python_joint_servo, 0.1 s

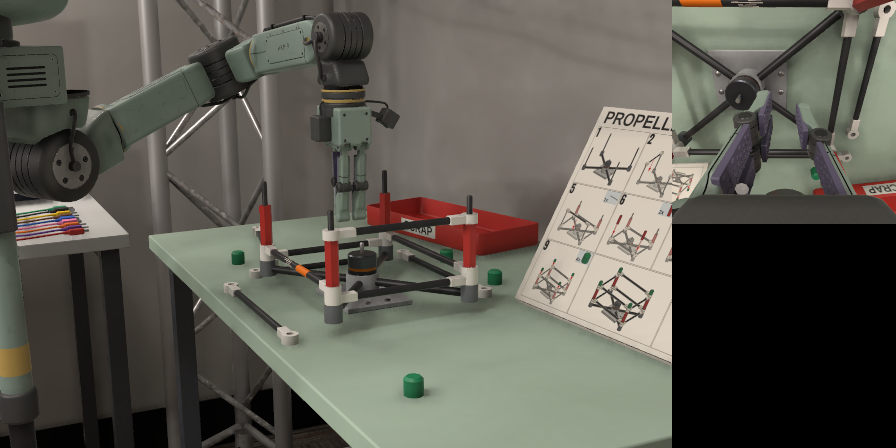R joints -16 109 77 108 -112 -97 97, 559 -297 127, 0 0 -100, 22 97 0, 24. Torso joints 578. Base. Camera -239 -1395 389, 57 80 -21, 81 -58 -3
arm.servo_j([-0.278, 1.897, 1.336, 1.883, -1.958, -1.685, 1.699])
arm.gripper.move(0.024)
torso.move(0.578)
base.move(0.000, 0.000, 0.000)

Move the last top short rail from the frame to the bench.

arm.servo_j([-0.120, 1.932, 1.360, 1.762, -1.969, -1.694, 1.659])
